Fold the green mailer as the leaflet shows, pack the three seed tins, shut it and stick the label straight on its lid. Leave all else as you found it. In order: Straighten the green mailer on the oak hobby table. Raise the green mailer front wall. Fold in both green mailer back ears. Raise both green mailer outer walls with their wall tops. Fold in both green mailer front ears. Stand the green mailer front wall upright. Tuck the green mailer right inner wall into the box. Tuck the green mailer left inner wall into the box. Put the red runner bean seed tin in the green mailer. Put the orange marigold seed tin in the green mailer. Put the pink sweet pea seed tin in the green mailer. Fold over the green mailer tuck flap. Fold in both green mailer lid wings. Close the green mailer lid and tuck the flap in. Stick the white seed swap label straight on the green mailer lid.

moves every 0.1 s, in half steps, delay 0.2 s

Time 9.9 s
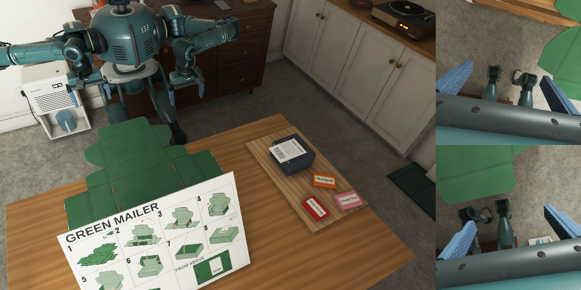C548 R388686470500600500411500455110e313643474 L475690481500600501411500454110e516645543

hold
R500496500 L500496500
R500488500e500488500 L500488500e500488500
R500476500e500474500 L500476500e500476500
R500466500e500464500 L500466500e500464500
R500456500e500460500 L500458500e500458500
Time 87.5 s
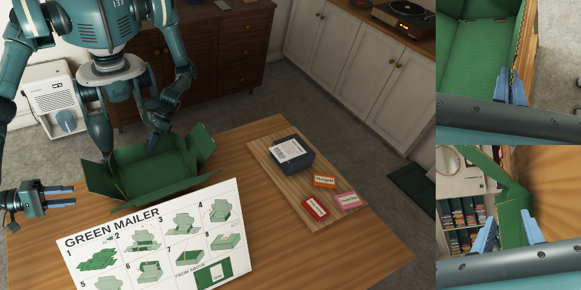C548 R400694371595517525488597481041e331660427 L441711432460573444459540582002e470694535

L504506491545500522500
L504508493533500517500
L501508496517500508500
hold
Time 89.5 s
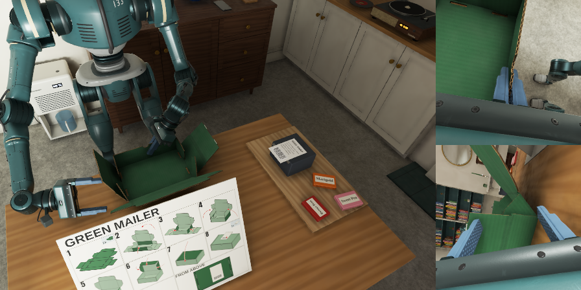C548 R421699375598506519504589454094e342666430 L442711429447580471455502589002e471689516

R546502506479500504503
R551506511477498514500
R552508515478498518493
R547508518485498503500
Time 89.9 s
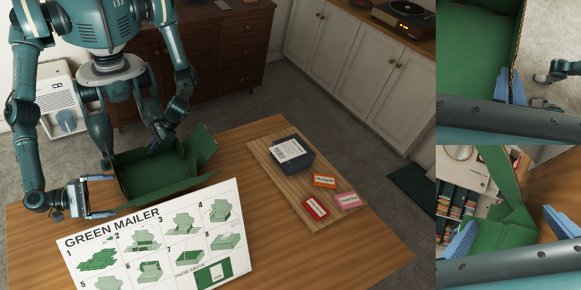C548 R430698376598508518504581442106e347667430 L442711429447580471455502589002e471689516

R538508522495498487481
R521508527506506491500
R501506527513514507482e436530523
R490506531508514518500e417518517 L498508502
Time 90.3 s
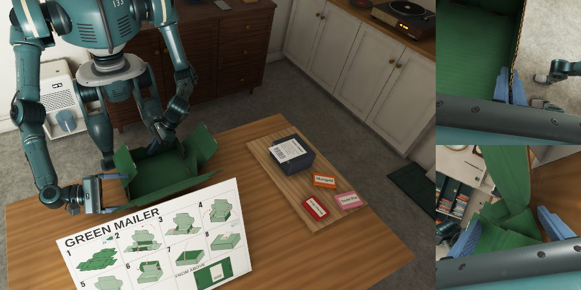C548 R439699380598508518505576435087e350668431 L442711429447580471454502589002e471689517

R491510531501510523490e426504511
R499516524486506526500e449492500
R503520517474500527507e467482491
R502520511468500524500 L498508498500500500500
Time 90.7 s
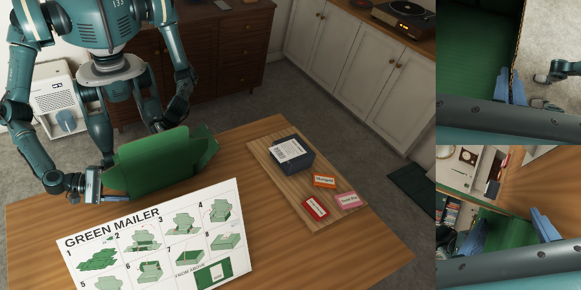C548 R437700385598521508489577437068e336672435 L442711429447580471455502589002e471689517

R498516502468506518513
R493508494470512518500
R489506494473516521508
R489502494481518521500
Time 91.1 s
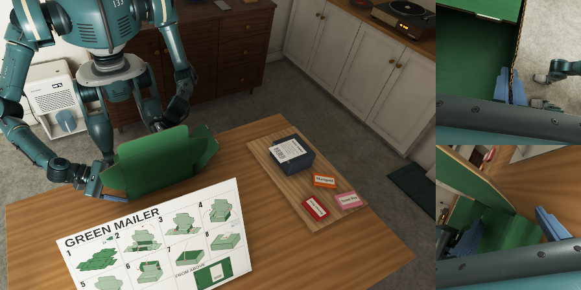C548 R438703386593536498476557421087e330669433 L442711430447580471455502589002e471689517

R490504498490518520500
R490504500494516519490
R492504507500516520500
R493508513507520524500
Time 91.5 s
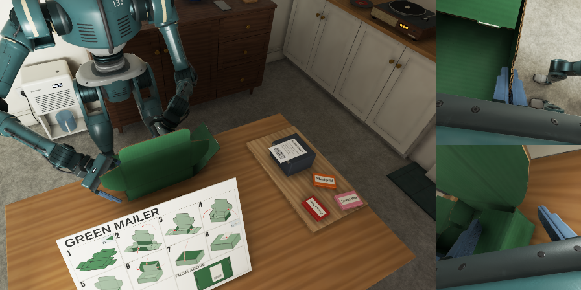C548 R436703386585549481458542419092e323660429 L442711429447580471455502589002e471689517

R493510515511526527491
R494514517512530529500
R494514517512532529490
R495518522514532530500
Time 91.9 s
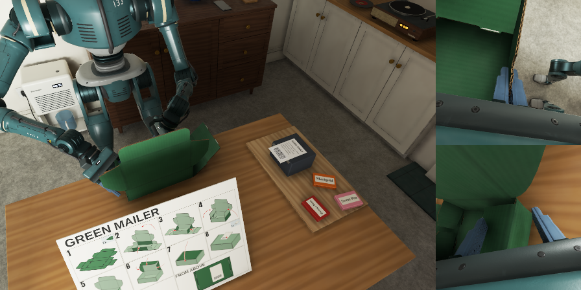C548 R434704388571564470439536430073e323658427 L442711429447580471455502589002e471689517

R494524521516530530487e547504491
R494528519514524530500
R491528512510518529483
R489526506505510526500
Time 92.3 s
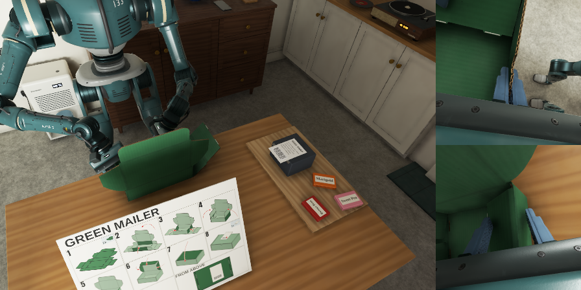C548 R433707393549580464418527450052e331660427 L442711429447580471455502589002e471689517

R489526506501502525490
R489526502494500527486
R490522498490498527490
R494514499494498517490
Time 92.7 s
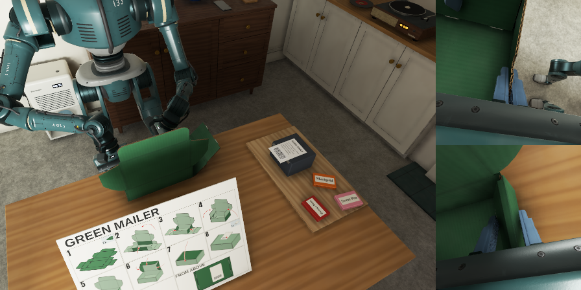C548 R430711393530587461411511456030e338660425 L442711429447580471455502589002e471689517

R493514496501500506490
R491514496507500495490
R491514496508500491490
R492512498508500491490
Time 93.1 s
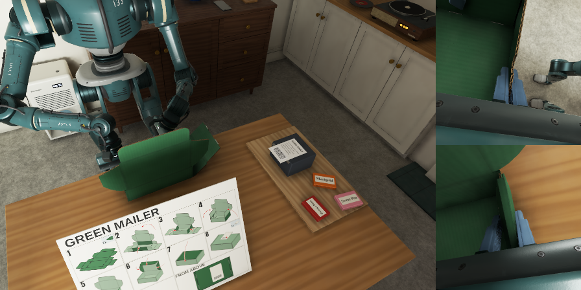C548 R429711393524588458411503456021e342660425 L442711429447580471455502589002e471689517

R494512499505498495491
R496514499502498502492
R498514500498500510493
R498514500495500515493
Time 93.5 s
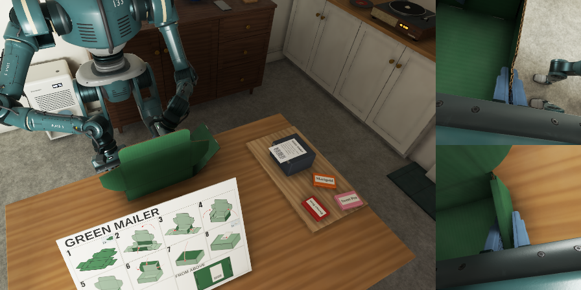C548 R428711392530587461411510455014e338660426 L442711429447580471455502589002e471689517

R498514500495500515494
R500514502498500508495
R502514502502500502495
R502514502
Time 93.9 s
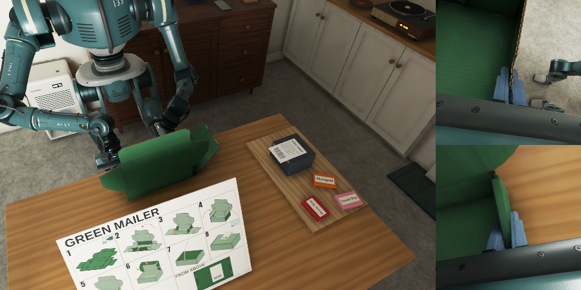C548 R428711392522588457411500455009e341660425 L442711429447580471455502589002e471689517

hold
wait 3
R502516502496500497508
R502518502489500494500
R502520502484500490500
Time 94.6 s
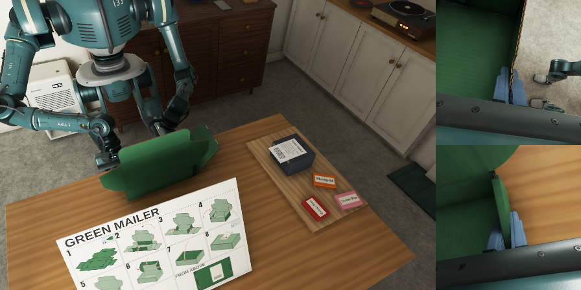C548 R428711392521588457411500455009e342660425 L442711429447580471455502589002e471689517

R501520504484500490500
R499520506484500490500e486514509
R498520508484500490500
R498520510484500490508
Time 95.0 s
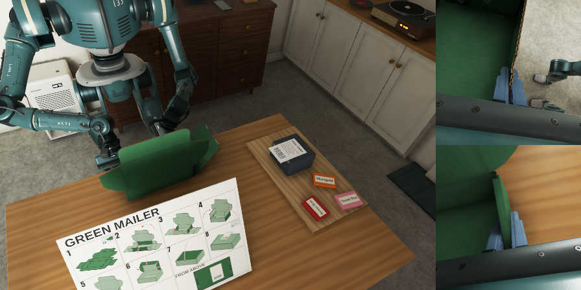C548 R428712391527580446411500455010e339662426 L442711429447580471455502589002e471689517

R498520512484500490500
R498522512487498493500
hold
hold
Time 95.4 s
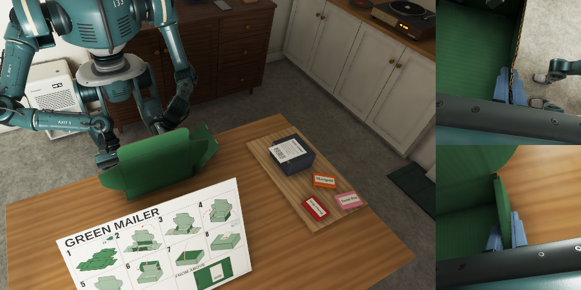C548 R428711391530573439410500456010e337663427 L442711430446580472456502590002e471689517

hold
hold
R497522514 L501508496500498500533
R497516514495498497510
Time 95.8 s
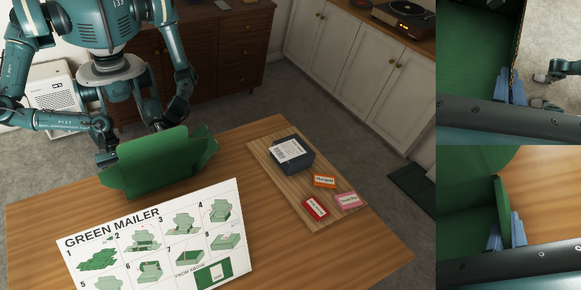C548 R428711391530573439410500456010e337663428 L442711430446580472456502590002e471689516

R497512514495500497508
R496506507493500496500
hold
R498508502
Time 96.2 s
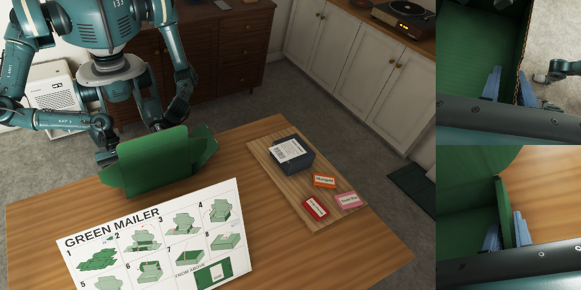C548 R428711393530573438410500456018e336664428 L442712429446580472455501589028e471689516

hold
L500502500
hold
hold
hold
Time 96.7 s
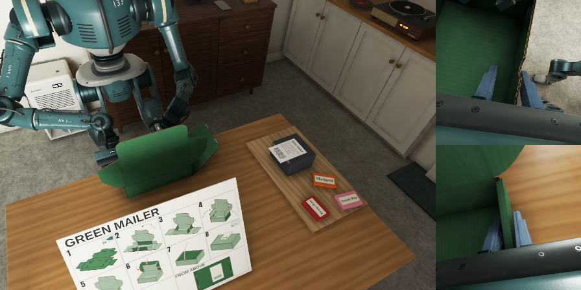C548 R428711393531571437410500456018e336664428 L442712429447580472455502589035e471689517

R500510502498500500482 L524464513
L550430527
L562422537505498505500
L565430542510496512500e549482510
L570440547516492522500e571472523
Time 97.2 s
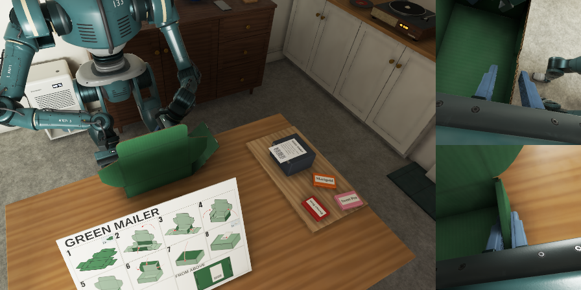C548 R428710393530571437410500457009e336664428 L449702433447580472454501589035e475688517

L575448552521490529497e586460536
L579452553522490531500e589450543
L577452553524490532500e584444546
R503510496498498500500 L577450551524490532500e580440545
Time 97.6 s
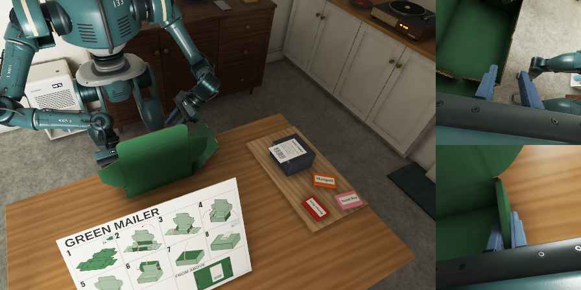C548 R428710393530571437410500456009e336664428 L464690444435573478450482585032e489682523

R506510491498496500500 L578450549524490532500e570440545
L578448547524488532500e557442541
R502510492 L579448543524488532497e544444534
L580454537527484536500e535448526
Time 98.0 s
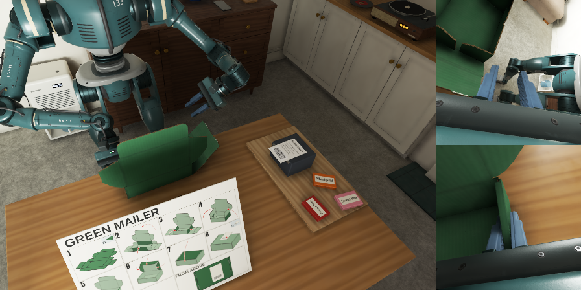C548 R428710393531571437411500455009e336664428 L481679455422560484451456575032e507669532

L581464525530476541500e526462514
L572488499534468542500
L557514471537462540500
L538542445535458538500
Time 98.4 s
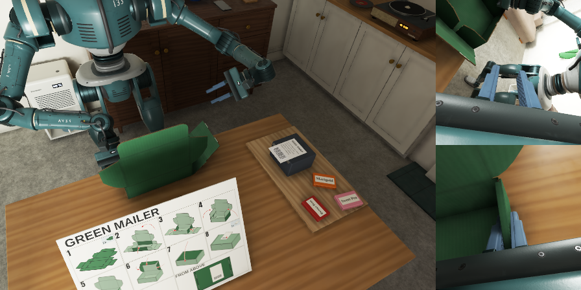C548 R428710392531571437411500455009e336663428 L499670462410540481457429555029e515659538

L523562429534454534500
L514574423533454529500
L512582421532456525500
L514586421530456525500
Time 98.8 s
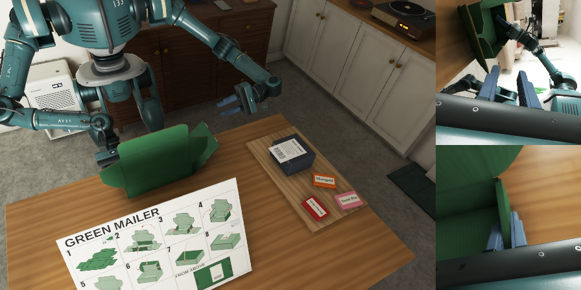C548 R428710392531571437411500455009e336663428 L507679450411523460467408520029e512662533

L515580430528460522500
L509552457518476514500
L502520482505490503500
hold
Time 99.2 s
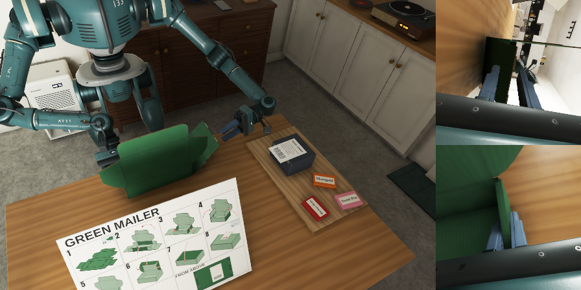C548 R428710392531571437411500455009e336663428 L510696435423519439482402492029e506667525

hold
L480508488
L460512477500500500509
L454510474
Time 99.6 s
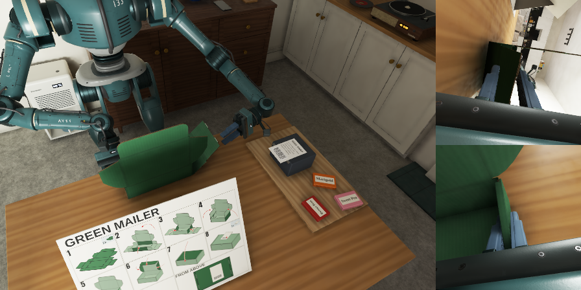C548 R428710392531571437411500455009e336663428 L510697434424519438482402491029e505668524

L462504478500500500519
L465506482502498498500e496510509
L469504483502498498514e497508514
L470506486503498496500e496508511
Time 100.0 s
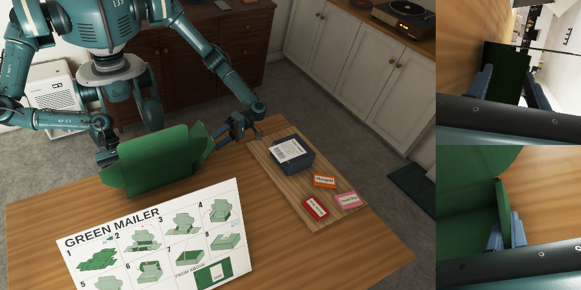C548 R428710392531571437411499455009e336663428 L502697430424518437483402492053e503671525

L472504486503498496514
L473496484498494498500
L469496483498492500518
L463498480498490498500
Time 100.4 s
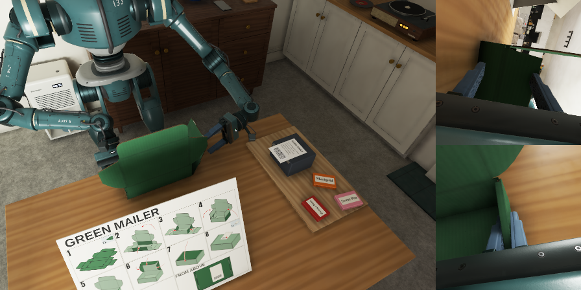C548 R428710392531571437411500455009e336663428 L495697427426519436482402491078e502673527

L460498477501490496506
L456500476502488490500
L454504474506486481500
L454506474509486475500
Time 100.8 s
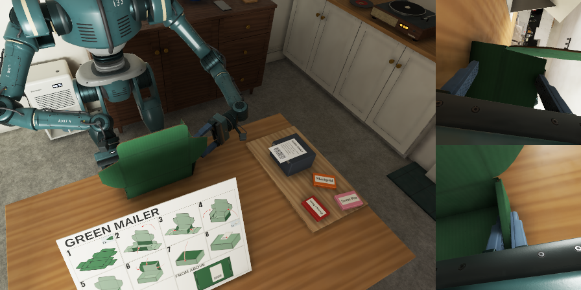C548 R428710392531571437411500455009e336663428 L487696423431520430481402490093e499676530

L460506477510488471496
L471508484511490466500e531470500
L482512490514492460497e536462493
L485512493517494459500
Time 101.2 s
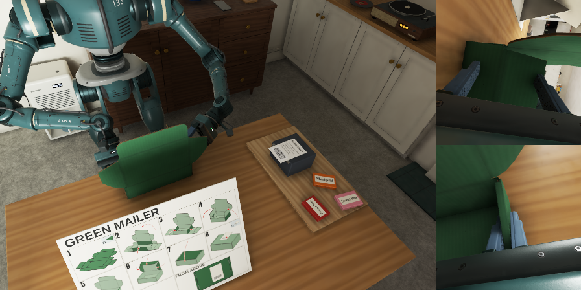C548 R428710392531571437411500455009e336663428 L478697418444537426464409482089e501675533

L487514493519494459495
L491516494519496459500
L493520496519496459494
L494522499517496459500
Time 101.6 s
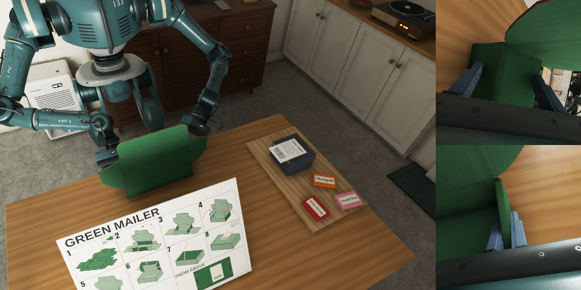C548 R428710392531571437411500455009e336663428 L474699417463560429439427470081e507668530

L496524501517496459489
L497526504519498459500
L501528506520500461484
L505530507520500465500
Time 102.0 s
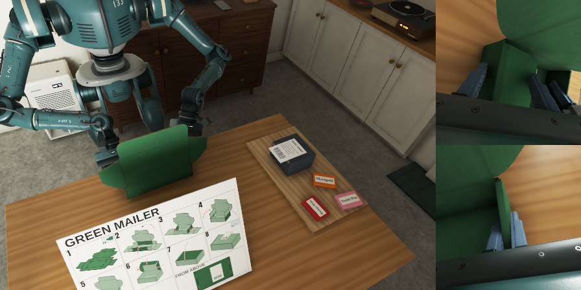C548 R428710392531571437411500455009e336663428 L473703417486576437421453460064e506667523

L505532507518500471490
L509532508517500479487
L511530508516502483478
L511528508518502481500
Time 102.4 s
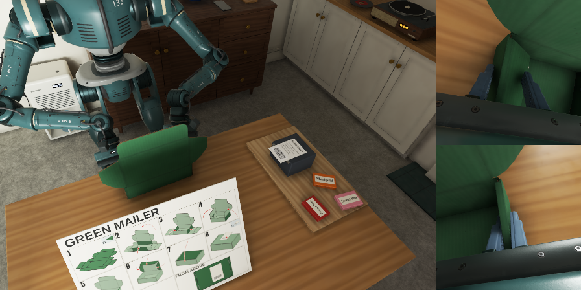C548 R428710392531571437411500455009e336663428 L474708418507585447413480456042e503666515

L509524508517500477470
L507520506512500482500
L511520508508500493500
L512520509503500505500
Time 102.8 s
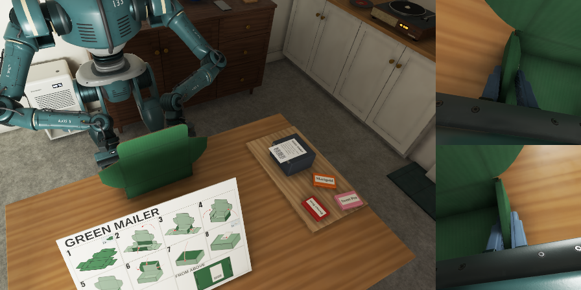C548 R428710392531571437411500455009e336663428 L476710419520587455411497455023e501665510

L512518509500500510500
L512518509500502510500
L511518506500502508500
L509520506506500499500
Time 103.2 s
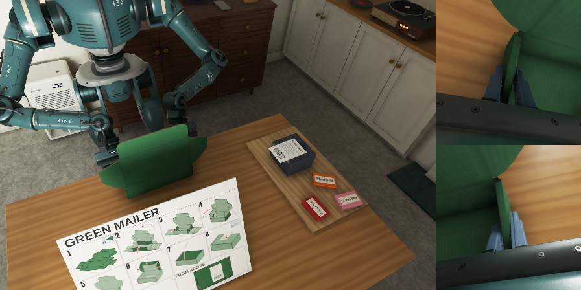C548 R428710392531571437411500455009e336663428 L477710420515587453411490455018e502665512

L507520506510500490500
L507522506513500484500
L507522506514500482500
hold
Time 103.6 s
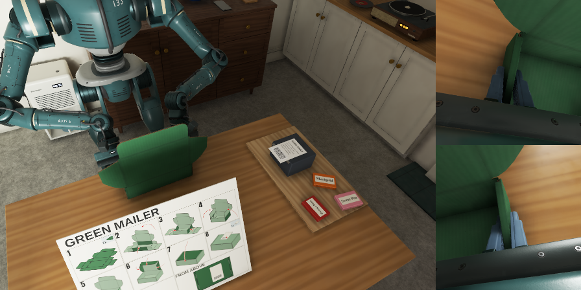C548 R428710392531571437411500455009e336663428 L477710420515587453411491455015e502665513

hold
L507522506507500495500
hold
hold
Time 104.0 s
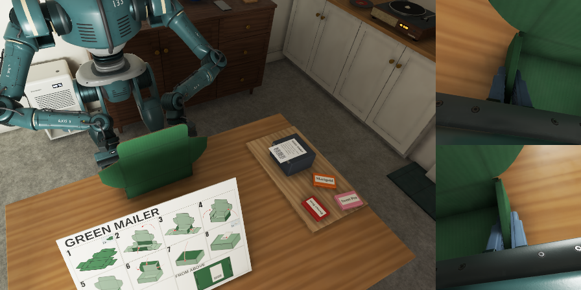C548 R428710392531571437411500455009e336663428 L478710420520587456411498455009e501665511

R503510496498500498508 L502522502496500497497
L502524502489500494500
L502526502486500491500
R503512496498500500500 L501528504484500490508e501512523
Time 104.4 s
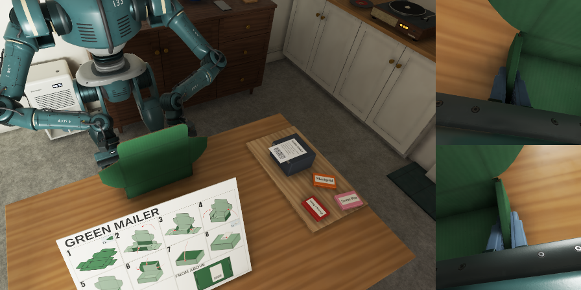C548 R428710392532571437411500455009e336663428 L478710420523586454411500455009e501665510

R503514496 L499530504482500490500
R501518496 L499522504483500492500
R501524496 L499520506483500492500
R501526496 L498520508483500492500
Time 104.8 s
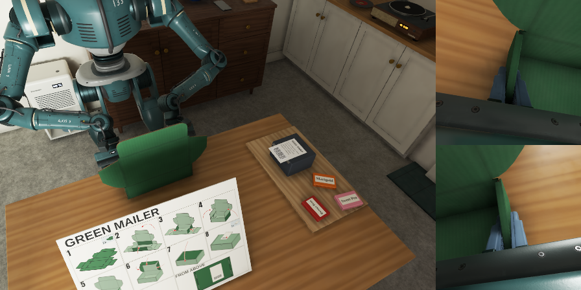C548 R428710392532571437411500455009e336663428 L478711420529578444411500455010e502667514

hold
R499528496 L497520505496502497500
hold
hold
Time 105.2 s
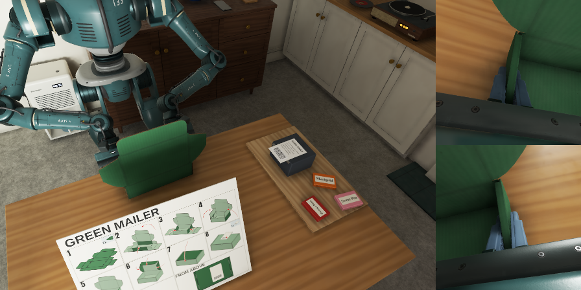C548 R429710392533571438411500454009e336663428 L478711420532572438411500454009e501669517

L497524504
L497528504
hold
hold
R499528496498502500513 L497530505496502497513
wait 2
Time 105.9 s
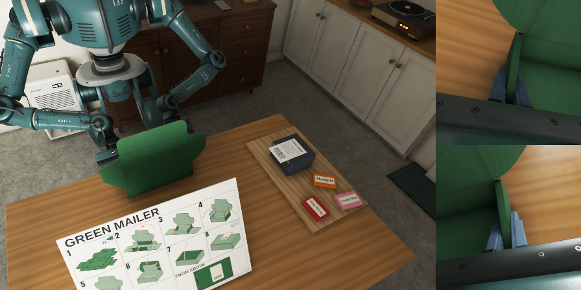C548 R429711392533571438411500454010e336663428 L478711420532572438411500454010e501669517

R499526496498502500500 L499528506
R497526495495502503500 L501528506499502496500
R495524493492502509500 L503528507500502490500
R493524492489502512500 L505526507501500484500
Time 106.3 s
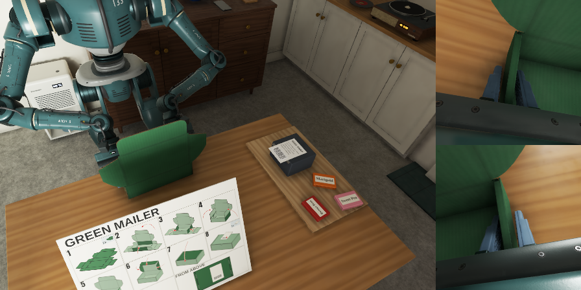C548 R429711392532572438411500454022e336663428 L478712420532572438411500455022e501669517

R493524492487500514500 L507526508504500482500
R495522493490500510500 L505528507503500484500
hold
hold
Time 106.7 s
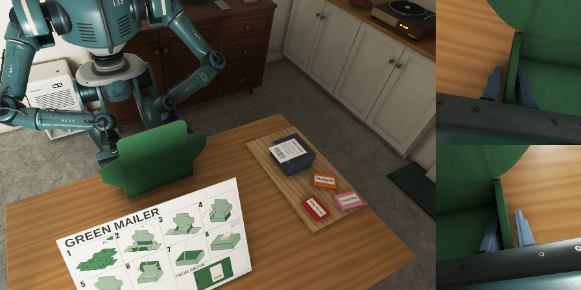C548 R428711392525571435412490454022e339663428 L479712421538572441411510455022e500669515

hold
R502504500502500488505 L492502509490500508506
R502482509506500479509e471496500 L485476515486500519510
R492458527504502482500e468490497 L479446532485500513500e526490534
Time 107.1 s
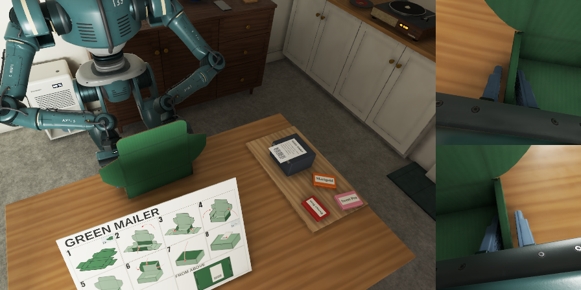C548 R428711392525572435412490454022e339663428 L479712421538572442411511455022e500669514

R481436543e470486496 L470426555493498505506
R472434555e472486496 L468420563501488506500
R472438555e478486497 L474424558505472513509
R479432541e489482494 L485438542510454520500
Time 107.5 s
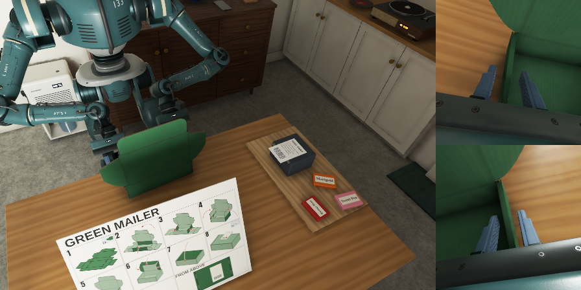C548 R425701399532571437411500455031e333661427 L473699430532572438412500453038e504667520

R487428524500500500503e499478487 L503452527513442525508
R496452511 L537468526515440528500
L569482533513442527506
L592496538512448523500e525486526
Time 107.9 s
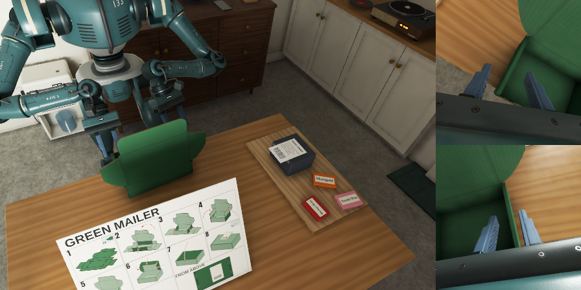C548 R421686407532570437411501455034e330657425 L472686438539581456434492425055e500668513

L600502537510456520505e549460537
L602502540508460518500e564442548
L599502545509464516503e562436554
L595500553507470514500e556434563
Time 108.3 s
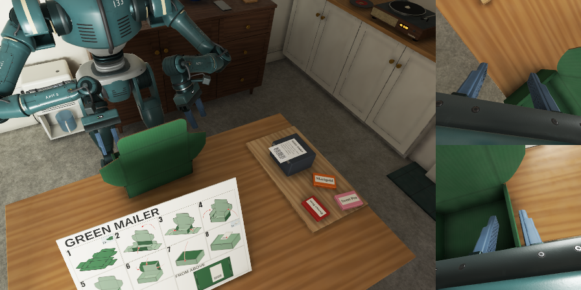C548 R421686407532571437411500455034e330657425 L492685446537590478468491406066e505664517

L592500558506474511500e543450570
L588500565504480509500e529466578
L583502573503486507503e521470584
L580502576503490505500e518464590
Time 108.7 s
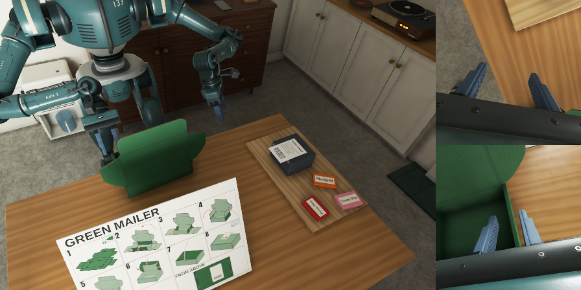C548 R421686407532571437411500455034e330657425 L513685458531595491490494401069e517651530

L578502578504492503500
L576500577502494502500
L575500579502494502500
L575500579502494502500
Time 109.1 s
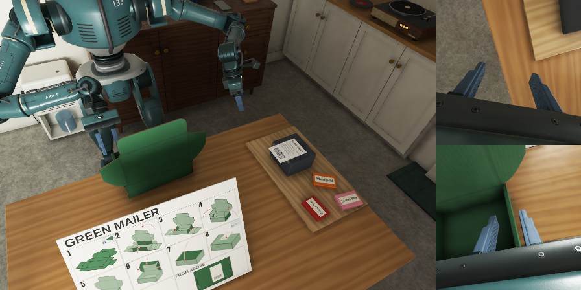C548 R421686407532571437411500455034e330657425 L530686474528596495498495400072e521644549

L576502577502494502503
L576500577502494502500
L577500580502494502500
L577500580502494502500
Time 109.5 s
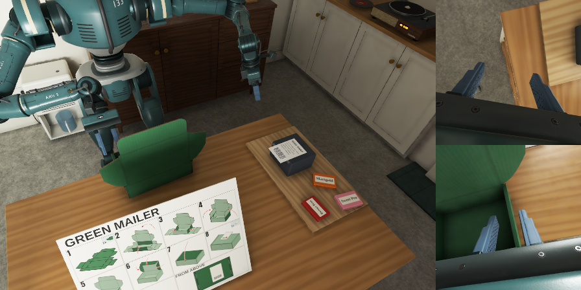C548 R421686407532571437411500455034e330657425 L547686491526596497503496400075e521632566

L576502577502494502500
L576502577502494502500
L575500579502494502503
L575500579502494502500
